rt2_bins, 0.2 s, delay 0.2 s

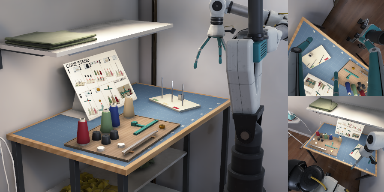R 276 -473 253, 0 0 -100, 0 100 0, 175, tips 0 -96 200, 83 48 200, -83 48 200. Camera -316 1637 772, 40 -87 -30, -91 -42 0

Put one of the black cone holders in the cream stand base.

0 141 139 122 130 127 135 0 128 128 128 128 128 128 128 128 128
